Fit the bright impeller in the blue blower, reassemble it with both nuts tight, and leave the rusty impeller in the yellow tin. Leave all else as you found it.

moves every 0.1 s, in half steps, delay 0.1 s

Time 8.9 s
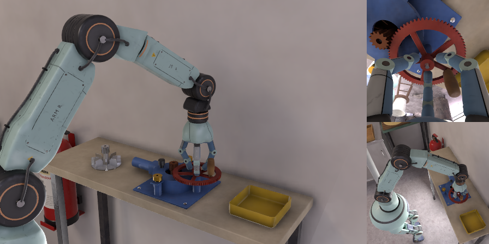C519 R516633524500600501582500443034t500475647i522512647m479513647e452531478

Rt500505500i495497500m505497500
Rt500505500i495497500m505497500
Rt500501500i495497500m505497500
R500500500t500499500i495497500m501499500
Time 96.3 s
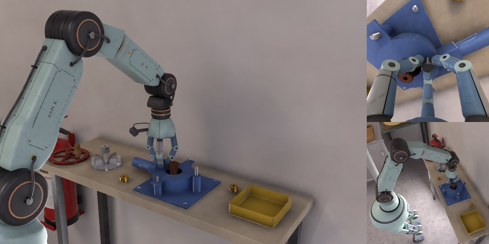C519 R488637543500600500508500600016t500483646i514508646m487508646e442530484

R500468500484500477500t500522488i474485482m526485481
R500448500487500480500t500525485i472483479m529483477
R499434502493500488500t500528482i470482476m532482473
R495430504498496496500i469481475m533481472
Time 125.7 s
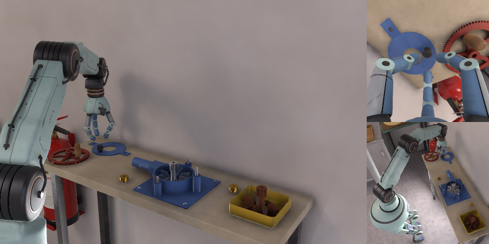C519 R428636601500600500400500508034t500475647i522513646m479512647e420552517

R500544500t500503499i496498498m504498498
R500552500t500507498i492495497m509495497
R499544502t500496502i504502502m496502502
R499526502t500497502
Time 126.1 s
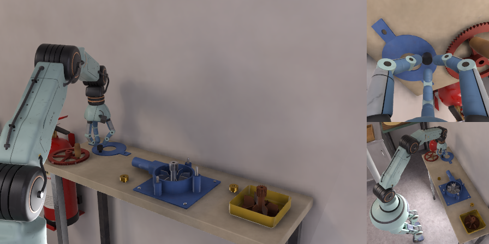C519 R428646601500600500400500508018t500481644i514508644m486508644e420555519

R498512499t500496502i506503503m494504503
Ri502502501m497502501
hold
Rt500505500i496498500m504497500
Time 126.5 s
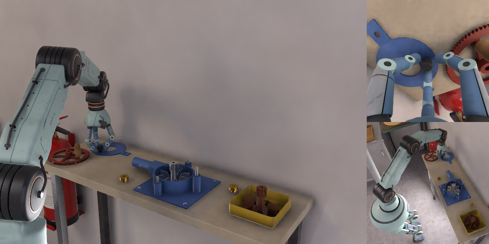C519 R427648601500600500400500508030t500477647i520512646m480512647e420555520

Rm504498500
Rt500506500m504498500
Rt500500499i496497500m504497500
R500500500i496498500m504497500
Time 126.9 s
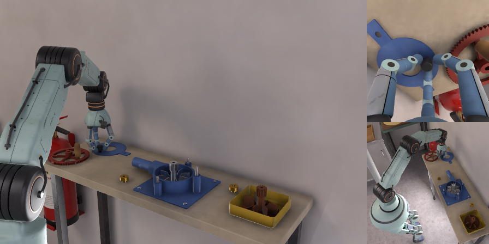C519 R428648601500600500400500508021t500481647i516509646m484509647e420555520

Ri496498500m504497500
Rt500501500i499500499m502499499
Rt500506498i494496496m507496496
Rt500511496i487493493m513493492
Rt500513494i483490490m518490489
Rt500510496i487492493m514492492
Rt500509496i488493494m513493493
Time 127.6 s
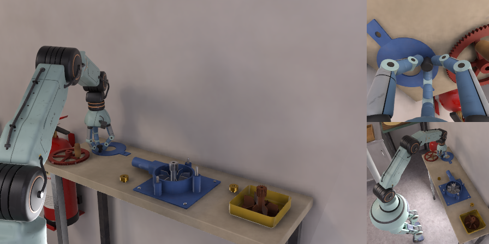C519 R428648601500600500400500508016t500482646i513507646m487507646e420555520

hold
R500500500
hold
Rt500511495i485492491m515491491
Rt500516492i479488486m521488486
R500498500502500497500t500517491m522487485
R498486499517500489500i479488486
R498468496529500481500
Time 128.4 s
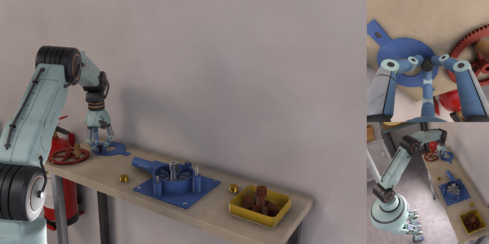C519 R428648601502600502400501509015t500483646i513507646m487507646e420552517

R496446495525500483500t500519490i476487484m525486483
R499434497513500492500t500522487i475486482m528485479
R500428500505500496500t500525485i473484479m531484476
R503428499i473484480
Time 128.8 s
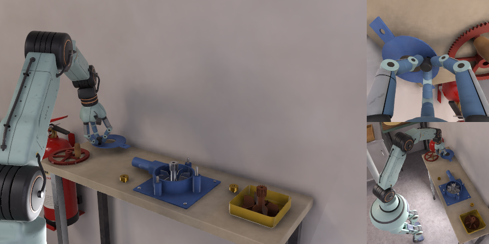C519 R428637601511598516401509509015t500482646i511507644m487507646e417542509

R509434489500508500500
R524442478500518500500
R548460457501532498500
R569480436501544498500
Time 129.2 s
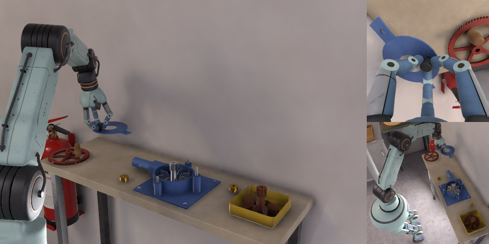C519 R431624598513598515402510519014t500482646i512507644m487507646e419537503

R581490424500554500500
R582492423500560500500
R580492426500562500500
R579492428498564499500
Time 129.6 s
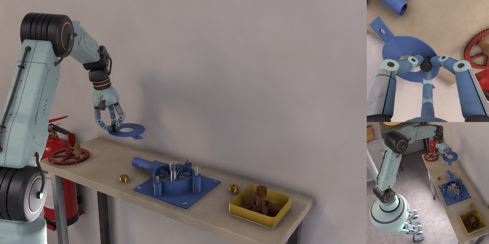C519 R449622581517598509418509557014t500482646i512507644m487507646e424530493

R578492429499566497500
R578492429499566497500
R578494427498564499500
R580494426498564499500i474484481m530483476
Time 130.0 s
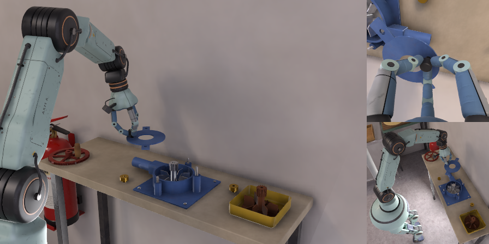C519 R466620565520598500454509589014t500482646i511507644m487507646e429527487

R583496426498560499500
R579498428499554497500
R567506439499544497500
R550516454498532499500
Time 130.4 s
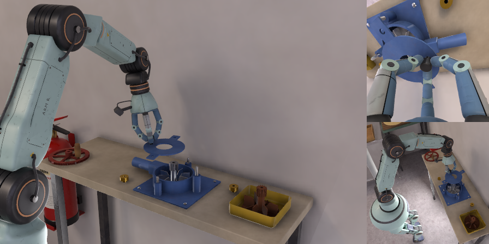C519 R483620549517598492496509599014t500482646i511507644m487507646e434526483

R528520476498518499500
R512518489499510497500
R502508497
Ri475485482
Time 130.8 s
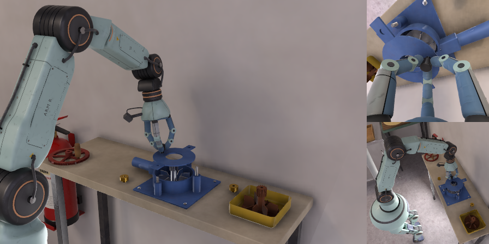C519 R488625544516598489509509599014t500482646i511507644m487507646e436527483

R499498502498500499500
hold
hold
hold
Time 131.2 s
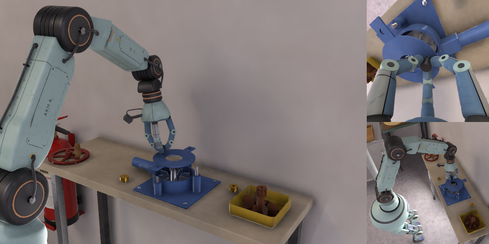C519 R488625544516598489510510599014t500482646i512507644m487507646e436527483

R498500499498498499500
R497502501497498501500
R497506501t500525484i475484483m531484476
R498508499
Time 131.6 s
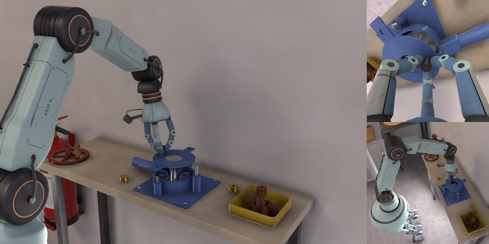C519 R488625544516598488509511599014t500482646i512507644m487507646e436528484

R498508499
R500508500
R500508500
R500508500
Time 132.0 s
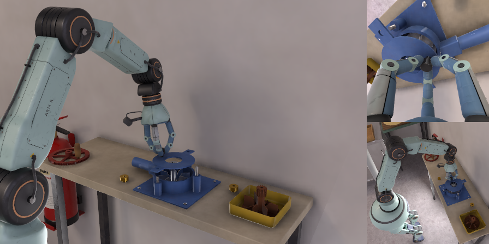C519 R488628544516598488509511599014t500483645i512507645m487507646e437528485

R500508500
R500508500
R500508500
R498508499
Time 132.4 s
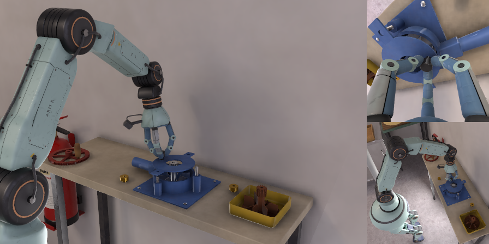C519 R488630544516598488509511599014t500483645i512507645m487507646e437529485

R498508499
R500508500m530482475
R500508500
R500508500
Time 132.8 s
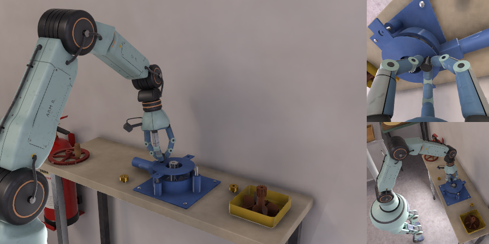C519 R488632544516598488509511599014t500483645i512507645m487507646e438529486

R500508500
R500508500
R500508500
R499508502
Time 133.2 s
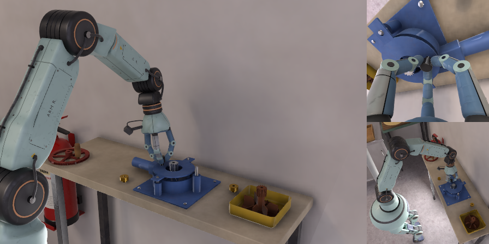C519 R488635544516598488509511599014t500483645i512507645m487507646e438530487

R497508501
R498508499
hold
hold
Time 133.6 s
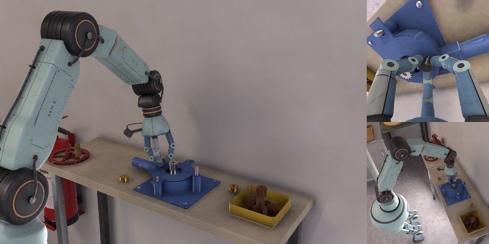C519 R488637544516598488509511599014t500483645i512507645m487507646e438530488

R500498500
Rt499526484i475485483
hold
hold
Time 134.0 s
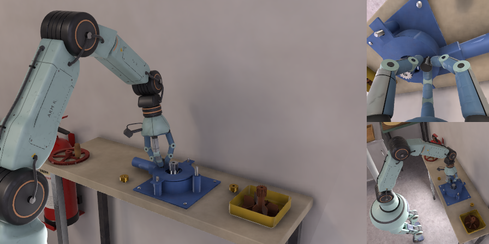C519 R488636544516598488509511599014t500483645i512507645m487507646e438530487

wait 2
R500500500t500515492i486491492m519489488
Rt500501499i498499499m502499499
Rt500498500i501501500m499501500
Rt500497500i503502500m497502500
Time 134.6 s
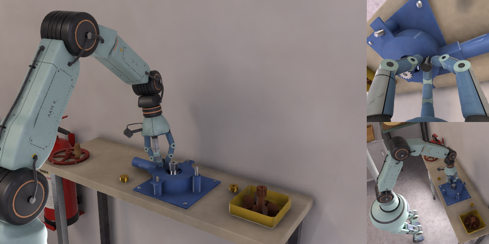C519 R488636544516598488509511599018t500480646i513508645m485508647e438530487

Rt500494500i507504501m493505500
Rt500493500i509505501m492505499
Rt500497501i507503501m495503500
hold
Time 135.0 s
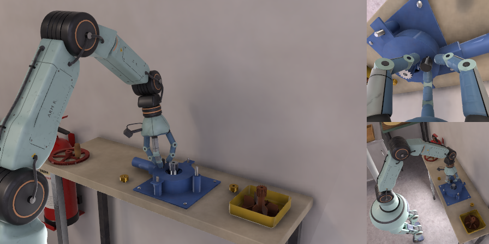C519 R488636544516598488509511599034t500474646i521512646m478512646e438530488

Ri501500501
hold
R500498500
hold
R500492500t500496500i503502500m497502500
R500480500
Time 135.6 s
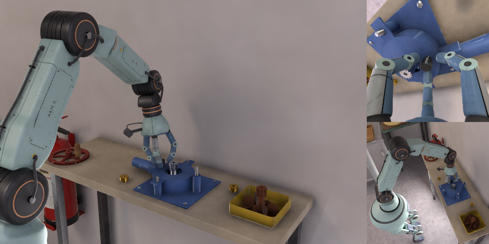C519 R488636544516598488509511599034t500475647i522513647m478513646e438530487

R507464497501494503500
R518450495501484503500
R540450486502468504500
R573464477503448507500
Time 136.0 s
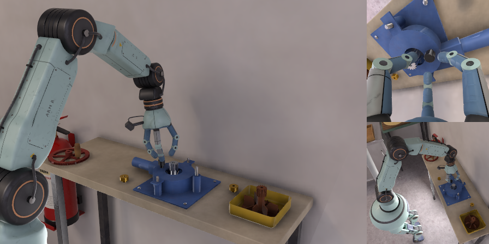C519 R491627543516598490500510599041t500471647i525514647m475514646e438527483

R598482469502430508500
R611490466502416511500
R613496467501408513500
R616502466498404511500
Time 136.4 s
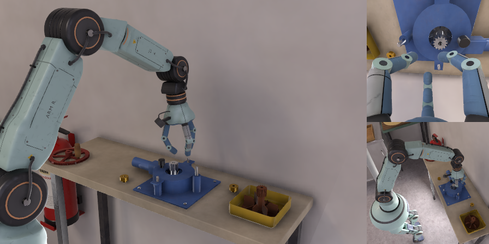C519 R512623536511599500447506585042t500471647i525514647m475514647e448530480

R610518468496406509500
R599542470496414509500
R586556475496428507500
R565554481495448504500
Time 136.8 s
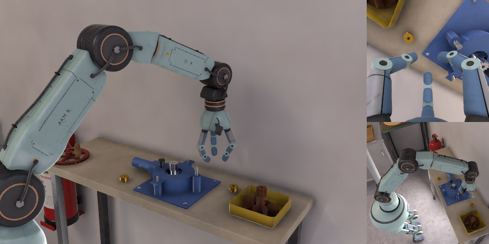C519 R535629529501600502406501534042t500471647i525514647m475514647e465543483

R545542487496464502500
R529528493498480499500
R517516497501490498500
R507506497500496500500
